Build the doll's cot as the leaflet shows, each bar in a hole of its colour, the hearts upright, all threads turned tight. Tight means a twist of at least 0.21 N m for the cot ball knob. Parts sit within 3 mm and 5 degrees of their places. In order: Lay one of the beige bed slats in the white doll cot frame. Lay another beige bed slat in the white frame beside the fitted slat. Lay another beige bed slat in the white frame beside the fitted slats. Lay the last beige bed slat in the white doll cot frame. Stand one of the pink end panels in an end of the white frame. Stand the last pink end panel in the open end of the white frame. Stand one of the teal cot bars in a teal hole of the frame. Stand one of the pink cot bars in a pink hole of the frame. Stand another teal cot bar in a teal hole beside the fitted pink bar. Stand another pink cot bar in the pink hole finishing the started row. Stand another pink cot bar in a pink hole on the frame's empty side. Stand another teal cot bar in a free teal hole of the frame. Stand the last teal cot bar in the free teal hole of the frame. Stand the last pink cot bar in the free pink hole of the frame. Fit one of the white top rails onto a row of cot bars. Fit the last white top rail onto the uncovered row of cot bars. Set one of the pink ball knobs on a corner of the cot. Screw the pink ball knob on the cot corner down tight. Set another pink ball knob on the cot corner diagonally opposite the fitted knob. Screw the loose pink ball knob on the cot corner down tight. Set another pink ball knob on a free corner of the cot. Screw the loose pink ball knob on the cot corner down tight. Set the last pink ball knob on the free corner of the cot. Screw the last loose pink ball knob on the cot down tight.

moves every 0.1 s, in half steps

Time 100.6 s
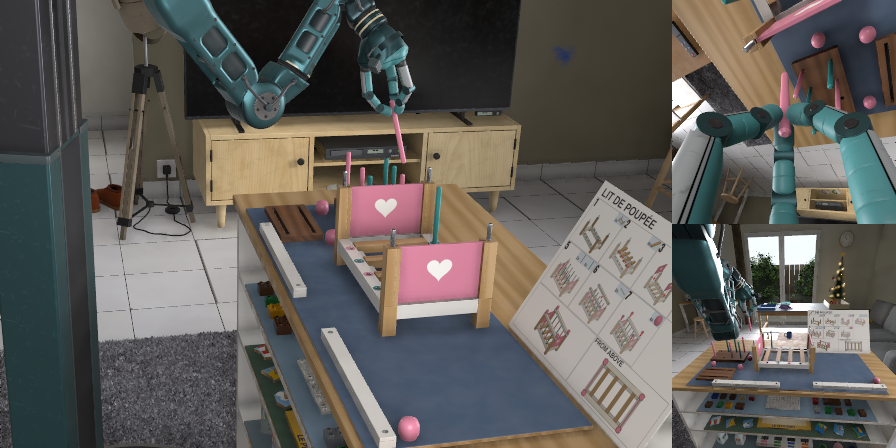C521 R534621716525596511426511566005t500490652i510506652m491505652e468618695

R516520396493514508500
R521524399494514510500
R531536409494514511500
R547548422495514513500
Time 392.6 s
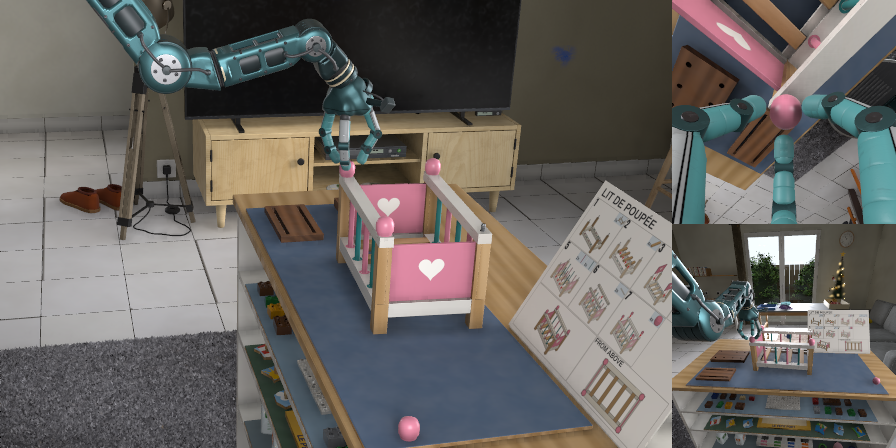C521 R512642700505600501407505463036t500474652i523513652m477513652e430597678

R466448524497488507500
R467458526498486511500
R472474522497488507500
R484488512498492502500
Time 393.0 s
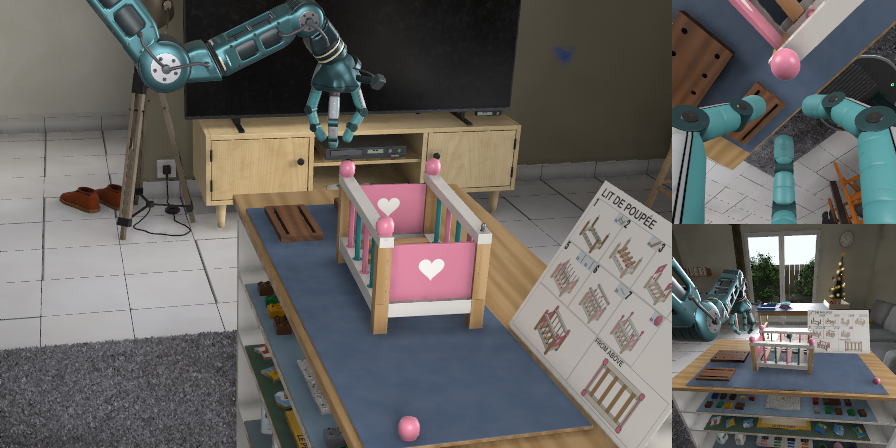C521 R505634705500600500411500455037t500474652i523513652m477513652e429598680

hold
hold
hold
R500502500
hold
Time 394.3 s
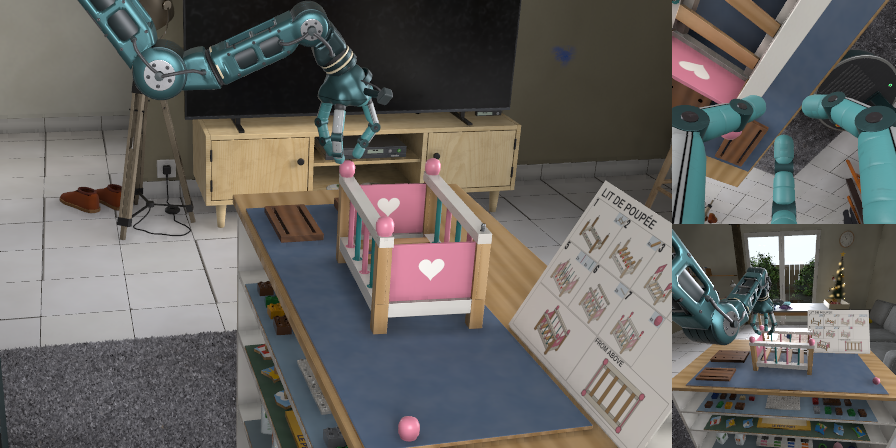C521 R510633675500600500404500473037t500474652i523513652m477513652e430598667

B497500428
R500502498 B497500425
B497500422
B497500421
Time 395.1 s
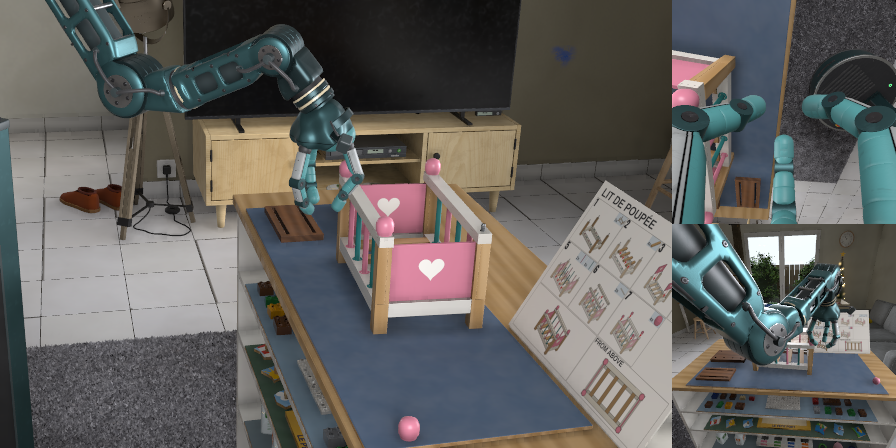C521 R499633609500600500402500518037t500474652i523513652m477513652e424598637

B498500443
R500502502 B498500452
B498500462
B499500472
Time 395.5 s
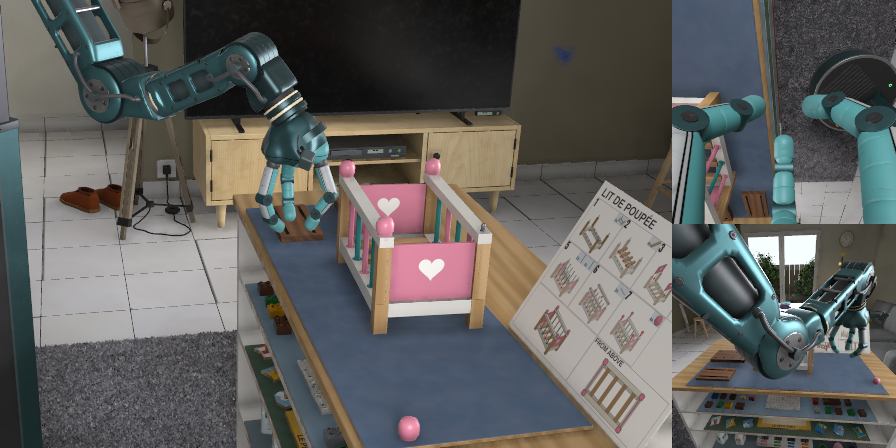C521 R489633591500600500405500531037t500474652i523513652m477513652e419598628

R502502502 B499500483
R503502503 B501500493
B507500497
B518500495
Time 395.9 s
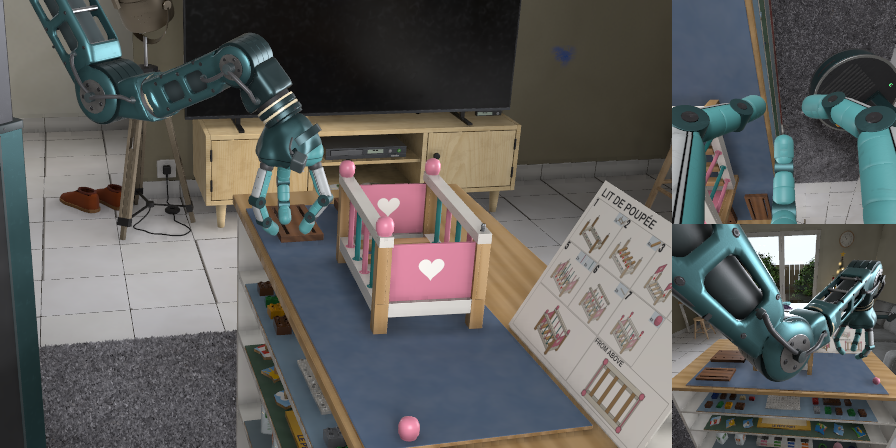C521 R489633588500600500406501534037t500474652i523513652m477513652e419598626

B530500491
B541500487
B550499483
R507508494 B557499480
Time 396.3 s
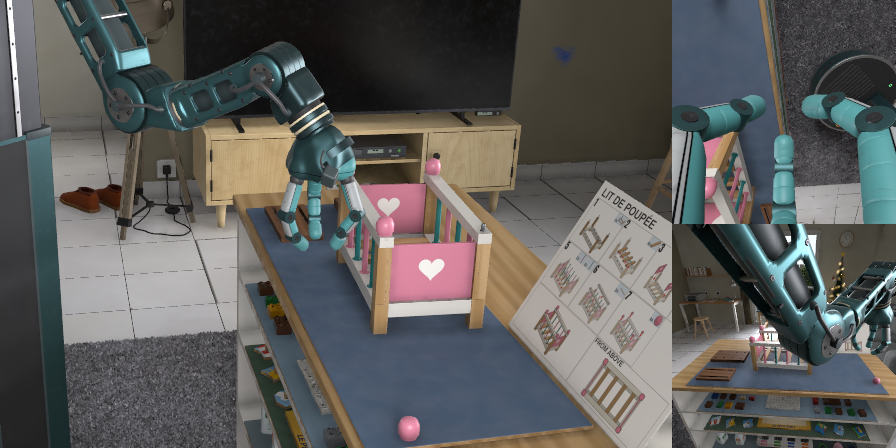C521 R502633571500600500407500538037t500474652i523513652m477513652e431598615

B562499480
B564499480
B565499478
B562499479
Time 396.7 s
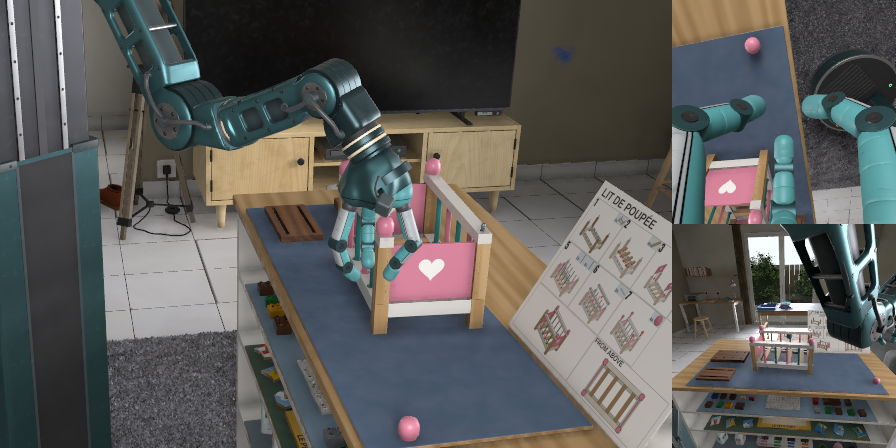C521 R520633548500600500410500543037t500474652i523513652m477513652e452598596

B557499480
B550499483
B541499486
B531500490
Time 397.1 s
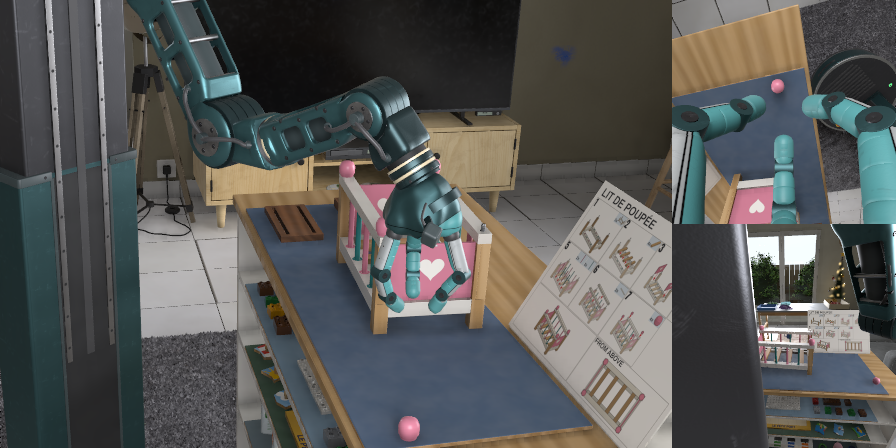C521 R532634528500600500412500548037t500474652i523513652m477513652e467598579

B520500494
hold
hold
hold
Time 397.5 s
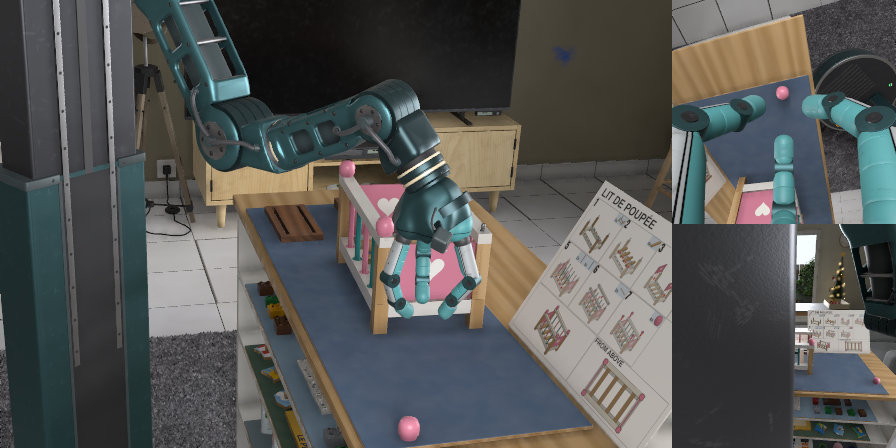C521 R534634526500600500413500549037t500474652i523513652m477513652e470598575

hold
hold
hold
hold
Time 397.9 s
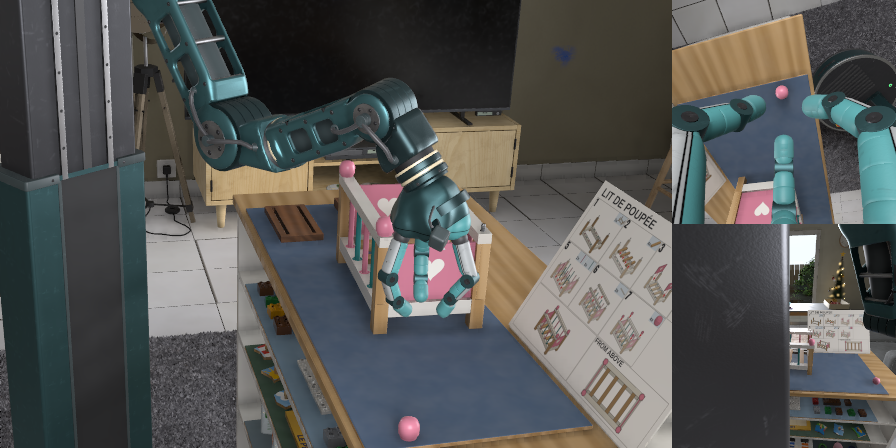C521 R533633526500600500413500549037t500474652i523513652m477513652e470598576

hold
hold
R499524513500496500500t500496500i503502500m497502500
R501552524500490500500t500495500i505503500m496503500
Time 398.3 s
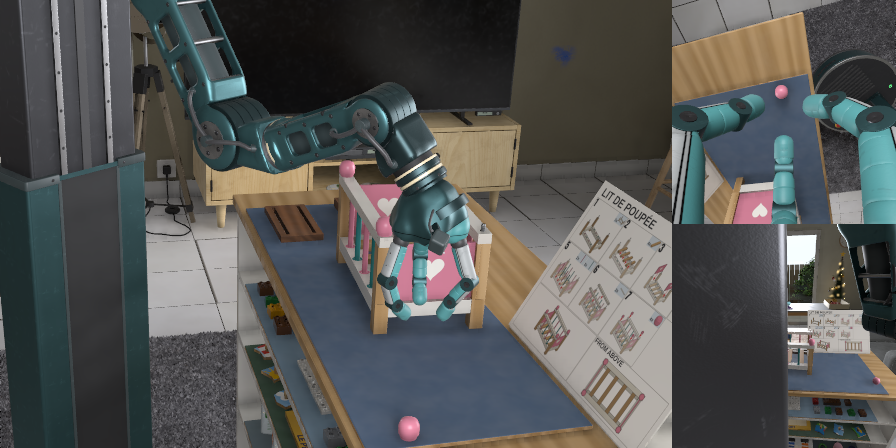C521 R533635527500600500412500548038t500473652i524514652m476514652e470598576

R503574534500488500500
R504584538500486500500
R503590540500484500500
R501590543500484498500
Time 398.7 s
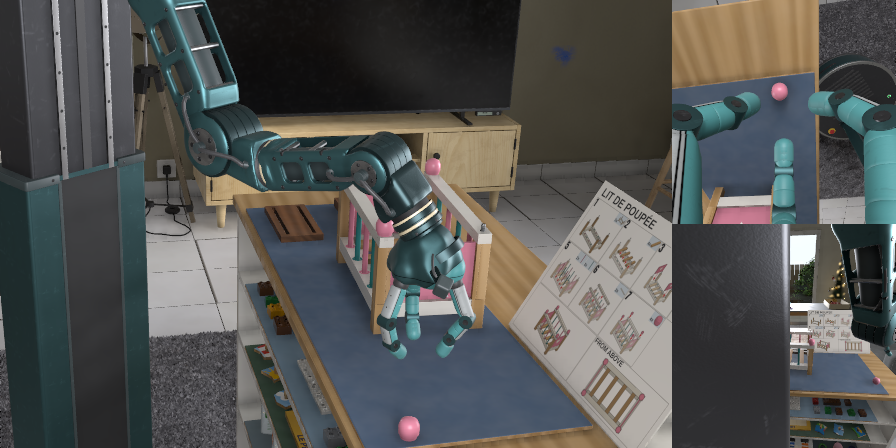C521 R534654536500600500407500536047t500469652i528516652m473516652e466602582

R501588541500486498500
R501590541500486500500
R500588539500490500500
R499584533500494500500
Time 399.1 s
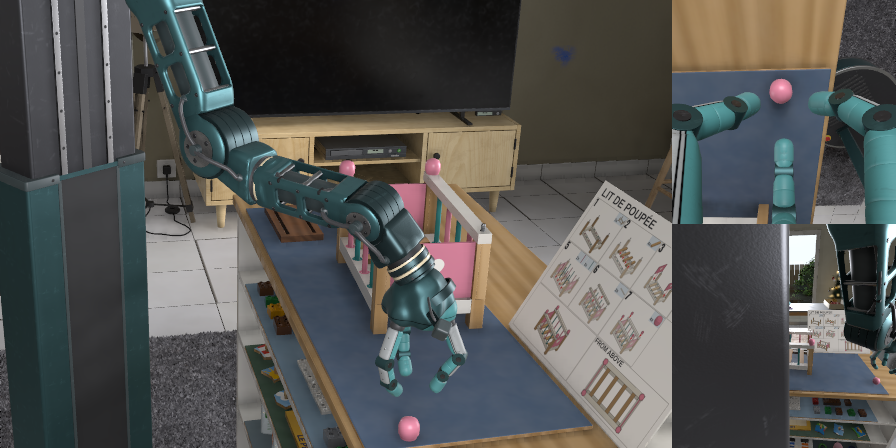C521 R534673545499600500404499528047t500469652i528516652m473516652e464604586

R501566522
R500544510
R500524502500500498500
R500512500
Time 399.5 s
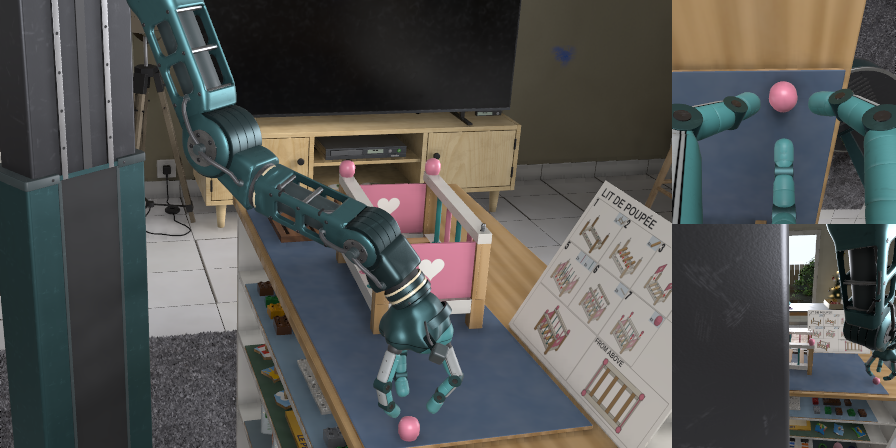C521 R534681547500600500404500527047t500469652i528516652m473516652e465604586

hold
hold
hold
R502524498
R503544497
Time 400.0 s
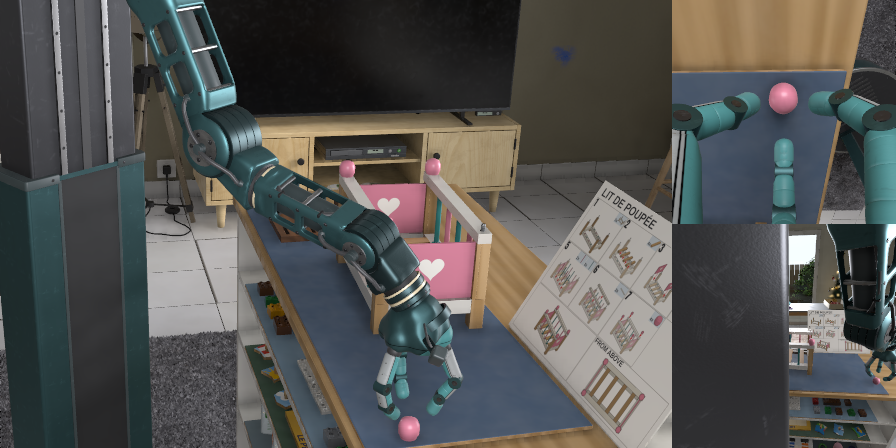C521 R534682547500600500404500528047t500469652i528516652m473516652e465604586

R503548497
R503542497
R502528498
R500512500
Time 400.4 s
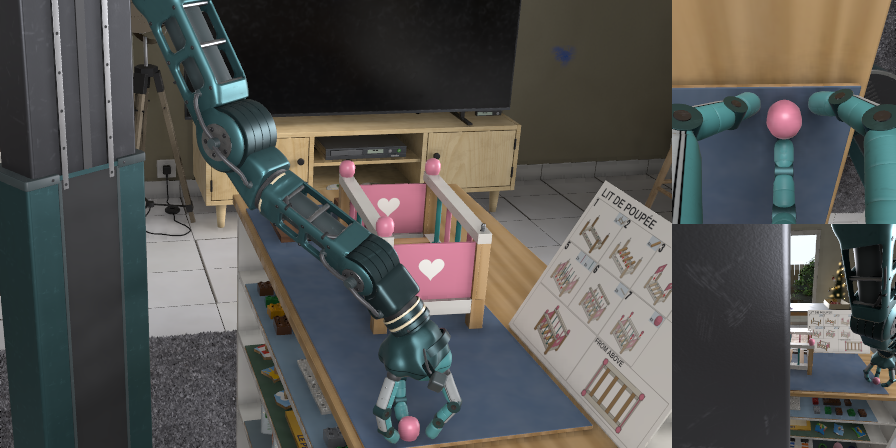C521 R534692547500600500404500528047t500469652i528516652m473516652e470600583

hold
hold
Rt500504500i496498500m504498500
Rt500510500i491495500m509495500
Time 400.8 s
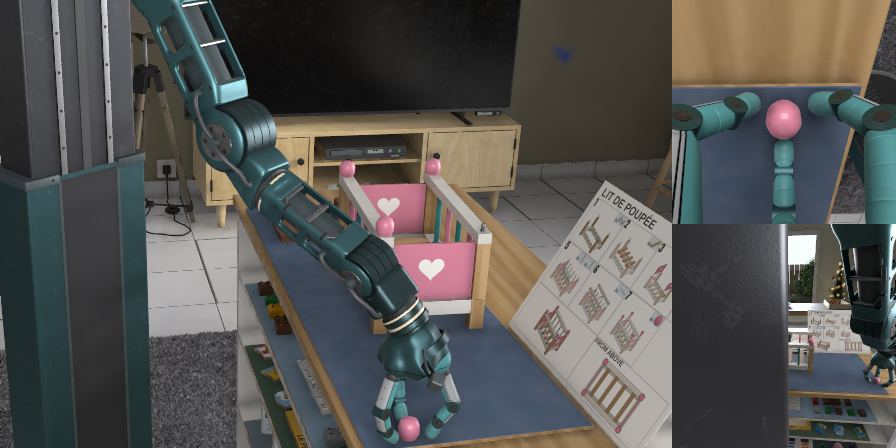C521 R534691547500600500404500528045t500469652i527516652m473515652e470601583

Rt500511500i491495500m510494500
Rt500504500i496498500m503498500
Rt500503499i495497498m505497498
Rt500507497i491495496m510495495
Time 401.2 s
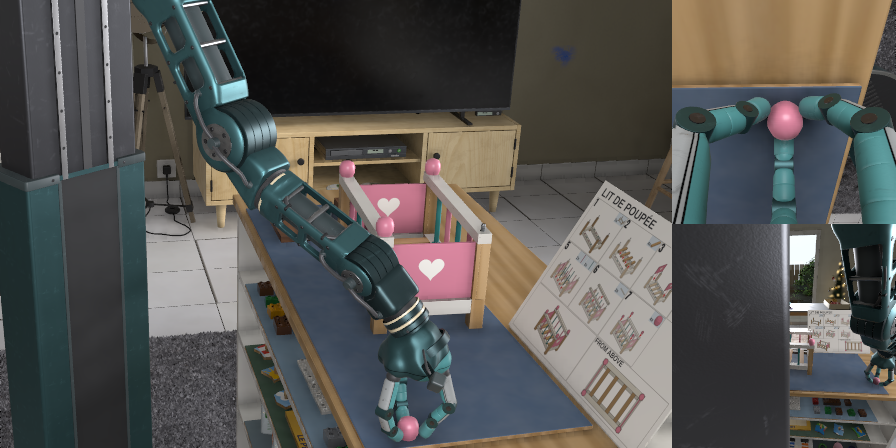C521 R534692547500600500404500528029t500478652i520512652m481511652e470601583

Rt500510496i487492494m514492494
Rm512493494
R502496498
R502480498
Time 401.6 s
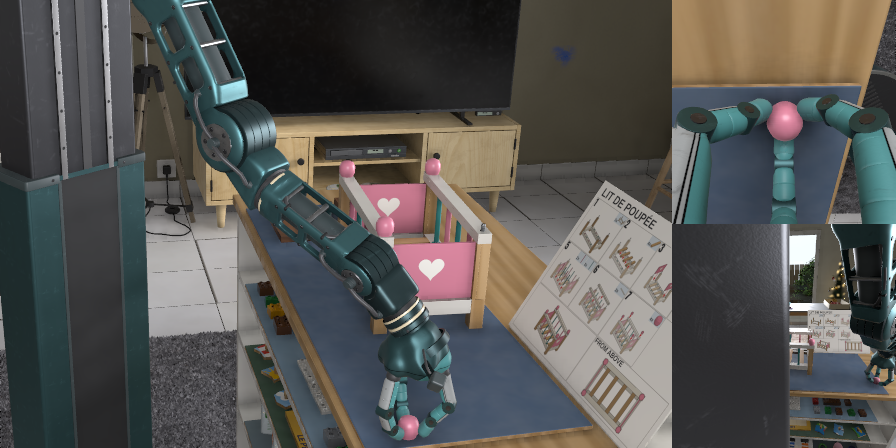C521 R534691547500600500404500528025t500480651i519511651m482510651e470601583

R500472500
R498472500
R500480500
R500490500
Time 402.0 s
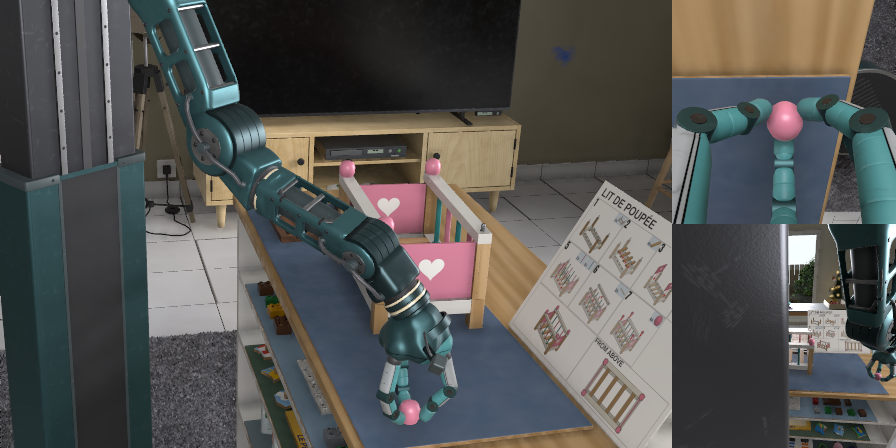C521 R534685547500600500404500528025t500480651i519511651m482510651e466603585

hold
R502502500
hold
hold
hold
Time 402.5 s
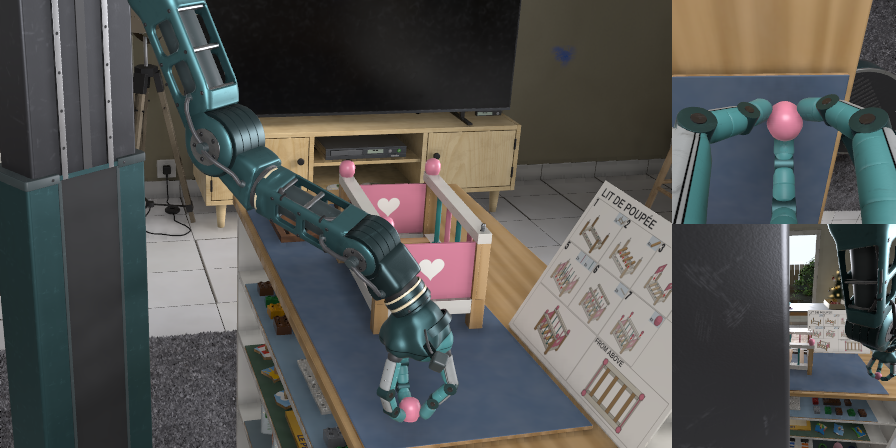C521 R534684547500600500404500528025t500480651i519511651m482510651e466603586

R511490520500482500500
R522476544500462500500
R529466567500450500500
R532460583500444500500
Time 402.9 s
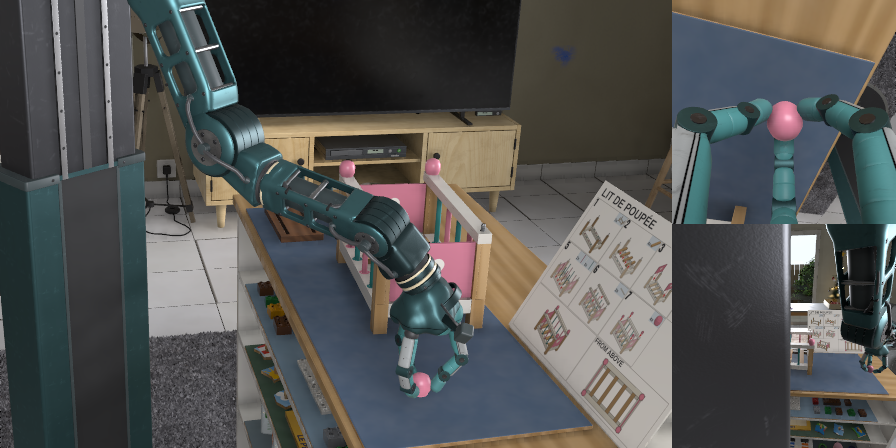C521 R539678558500600499400500499025t500480651i519511651m482510651e465604588

R534458591500442500500
R536458590502442500500
R536458590502442502500
R538456590502442502500
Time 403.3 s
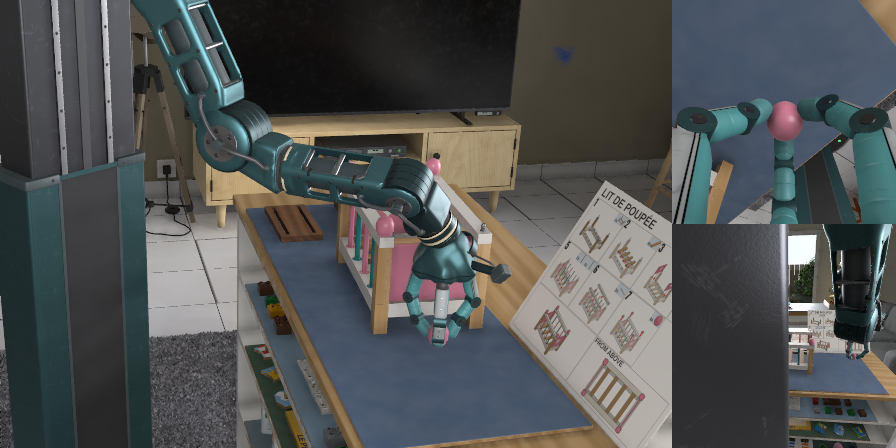C521 R546668578500600499410500456025t500480651i519511651m482510651e468604593

R536458588502444500500
R536456588502444500500
R534458591502442500500
R536458590502442500500
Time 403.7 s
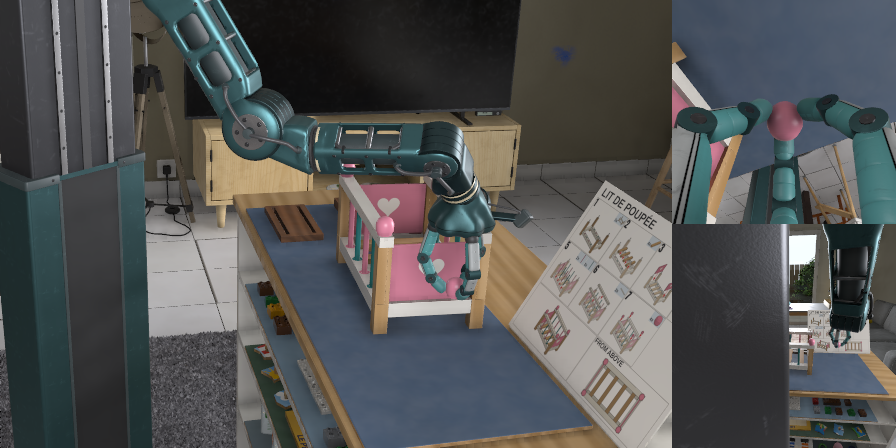C521 R554658597501600500438500422025t500480651i519511651m482510651e477600597

R536458588500442502500
R536456588500444502500
R536456590502444500500
R534458591502442500500
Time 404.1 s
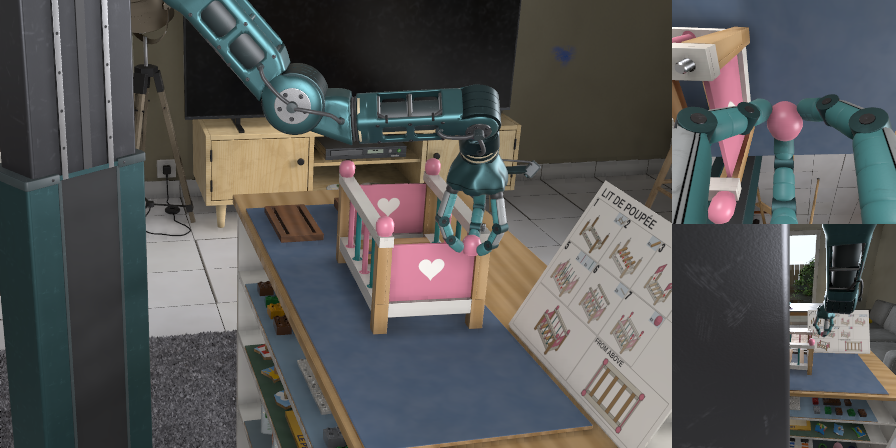C521 R561649615500600500471500404025t500480651i519511651m482510651e490592603

R534458589500444500500
R532462583500448502500
R524480562502460502500
R516500537502476500500
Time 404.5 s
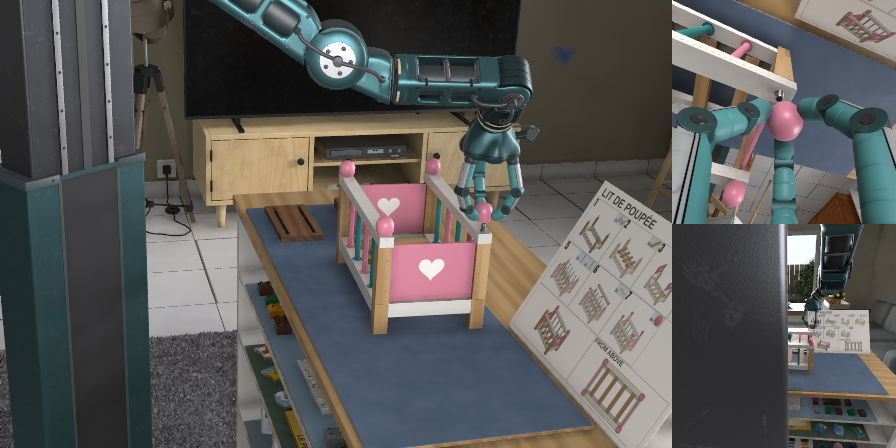C521 R568642633500600500511500401025t500480651i519511651m482510651e504576610

R508508517500488500500
R503506505
hold
R500504500502500500500
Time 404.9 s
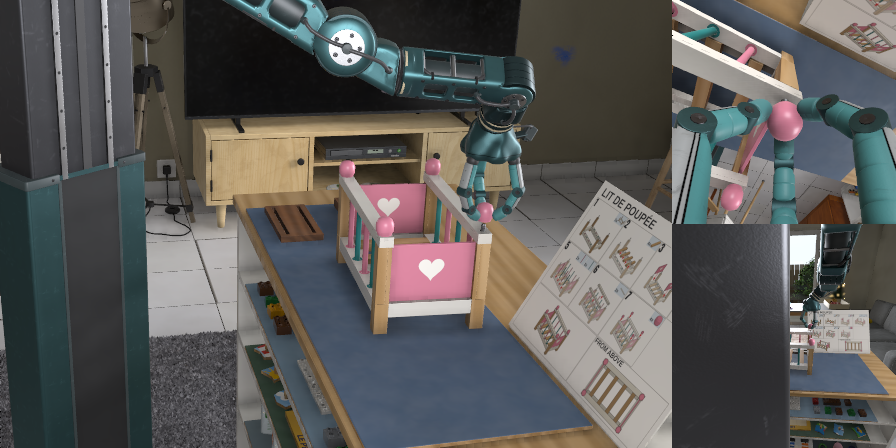C521 R568643634500600500514500401025t500480651i519511651m482510651e507572612

hold
hold
R502502500
hold
R502506500
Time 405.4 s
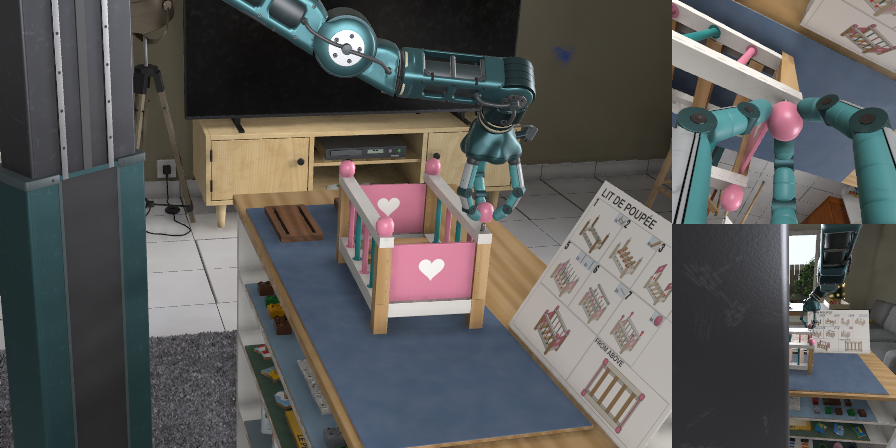C521 R568643634500600501514501401025t500480651i519511651m482510651e507572612

R502510498
R502510500
R502510500
R502512500
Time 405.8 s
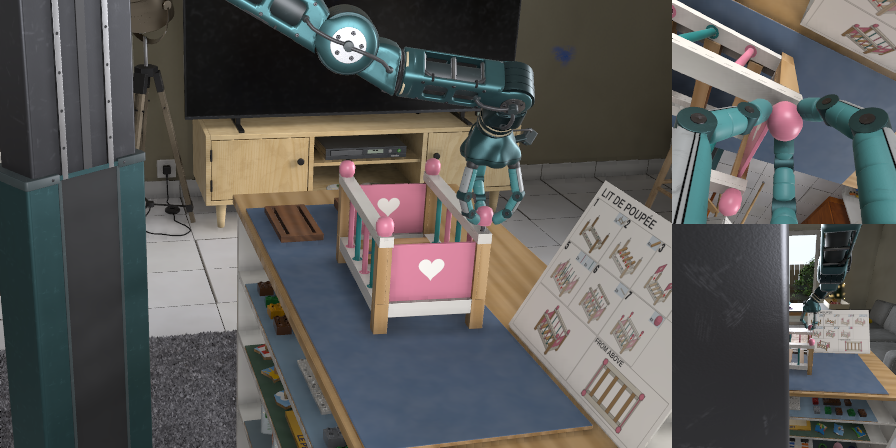C521 R568644634500600501514501401025t500480651i519511651m482510651e507571612

R502512500
R502512500
R502512500
R502508500498512500500
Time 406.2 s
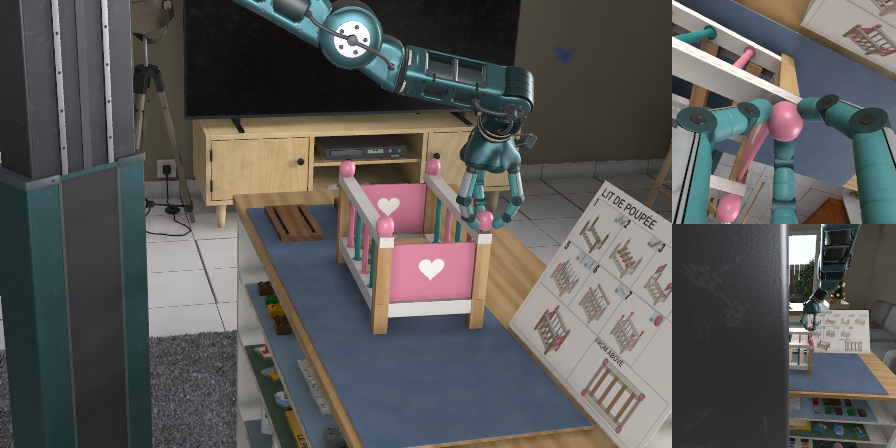C521 R568646634500600501514501401025t500480651i519511651m482510651e508569612

R502506500498530500500
R502506500500556500500
R502504500500578500500
R500506500500592500500
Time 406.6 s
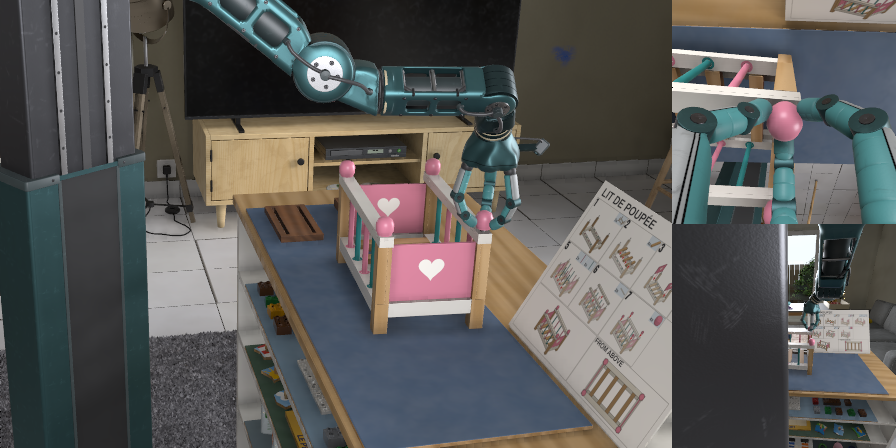C521 R568646634499600500468500405025t500480651i518511651m482510651e499582612

R500506500500604500500
R500506500500610500500
R500506500500608498500
R502504500500588498500
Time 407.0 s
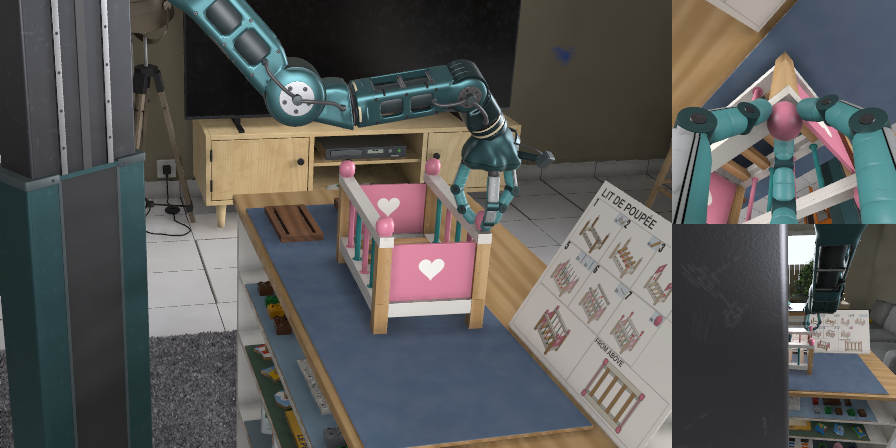C521 R569646634500600500411500455025t500480651i519511651m482510651e489592615

R502504500500546498500
hold
hold
R502504500498496502500t500507497i491494496m509495496
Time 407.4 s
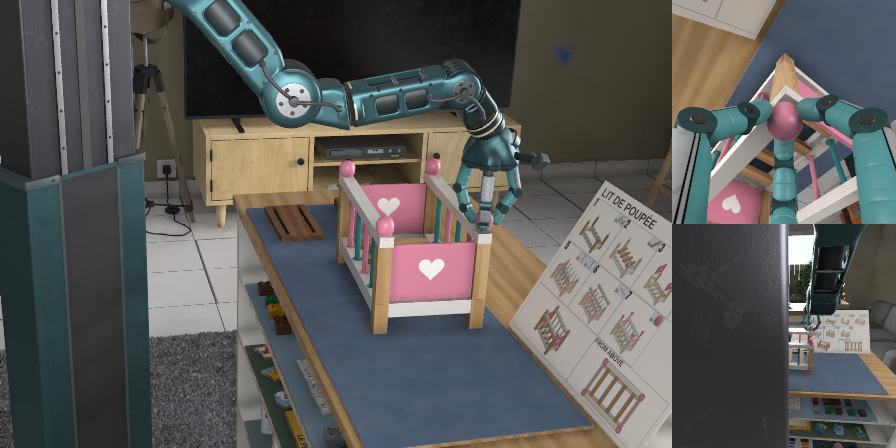C521 R569646634500600500406500466025t500480651i518511651m482510651e487593616

R502504500495484505500t500503499i497498499m504498499
R500504502484446510500t500499500i501500500m499500500
R501504504474408514500
R503504503473392516500t500498500i502501500m498501500
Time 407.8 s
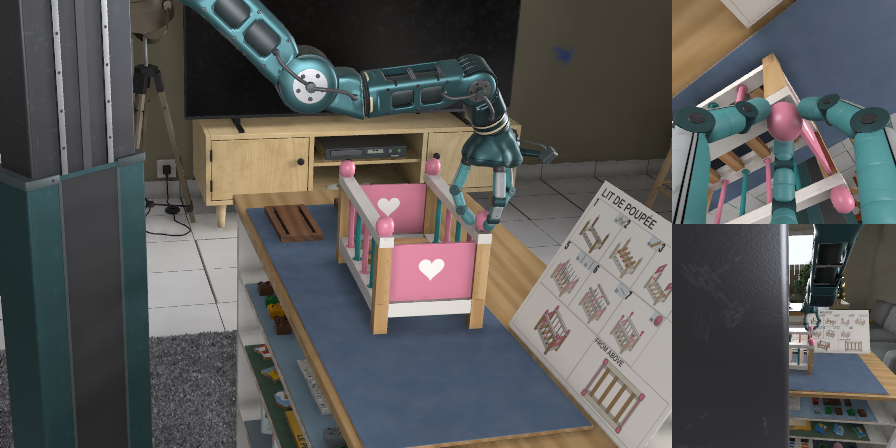C521 R569646634496599488425489434028t500478652i520511652m481511652e493588618

R503502503477388517500t500498500i502501500m498501500
R500500502485388516500
R500498500491388514500m499501500
R500500498494388510500t500499500
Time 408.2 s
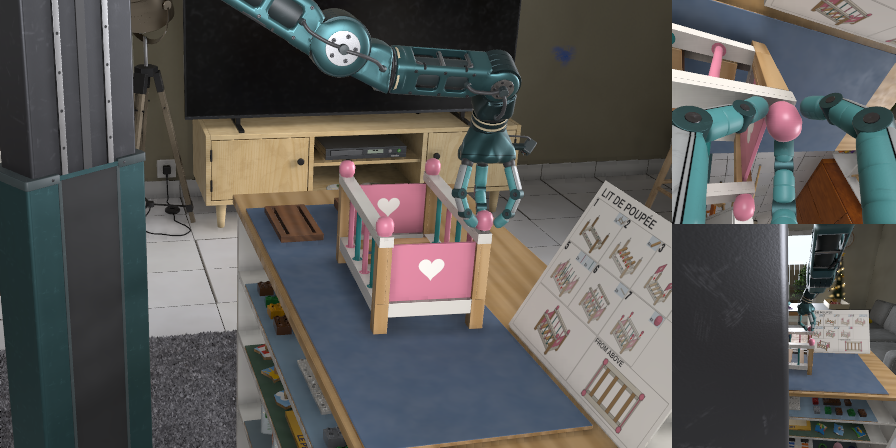C521 R569646634502596473500473404032t500476652i521512652m479512652e504574620

R498500498498388502500m499501500
R498502498500388500500
R500502498500386500500
R500502498500386500500t500499500i501500500
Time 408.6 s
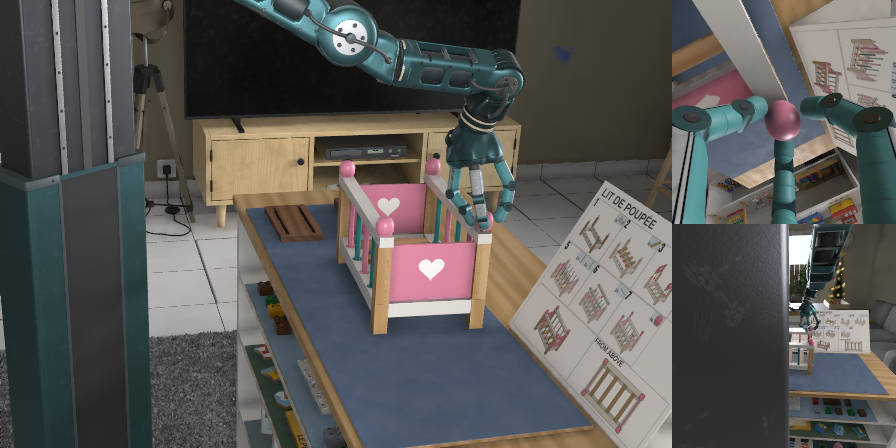C521 R569646634523596484579472445033t500475652i521512652m478512652e507570621

R499502496500388500500
R499504496500388500500
R502502498500386500500m499501500
R502502498498386500500
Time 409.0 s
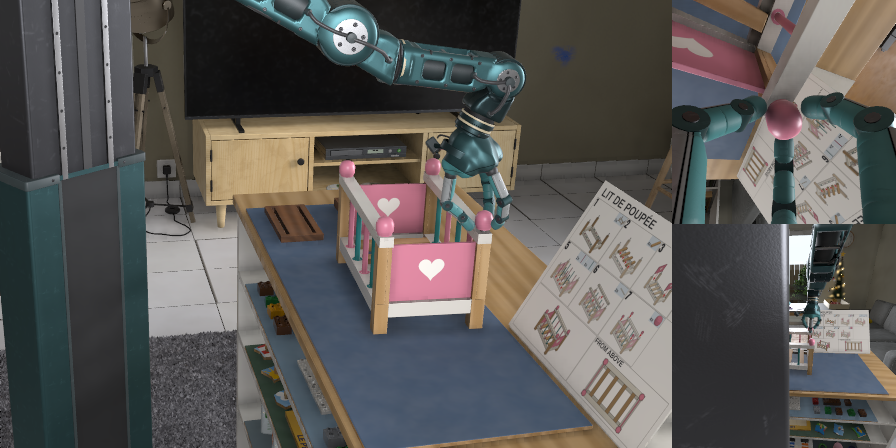C521 R569646634527596507593472523035t500474652i522513652m478513652e507570621

R503502497498388500500t500499501i501501501
R502504500500388500500m499500501
R504502499500388500500
R504502499498386500500
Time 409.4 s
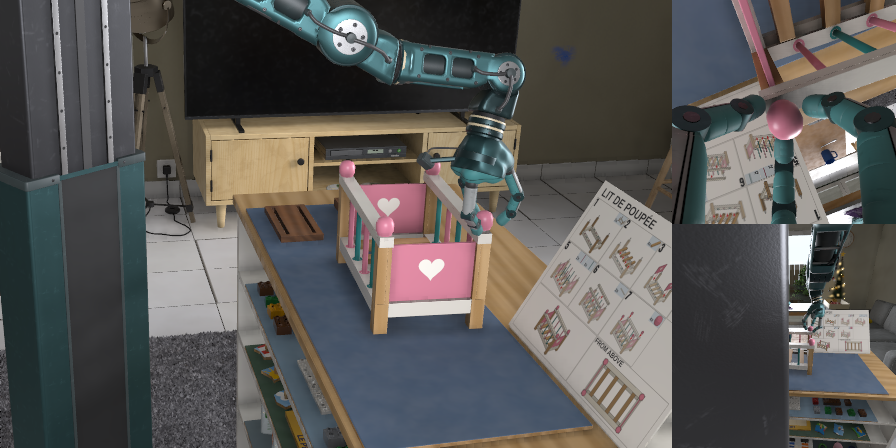C521 R569646634513596525544472585037t500473653i523513653m477513653e507570621

R506502501498386500500
R505504503500386500500
R505504503500388500500
R504504501500388500500
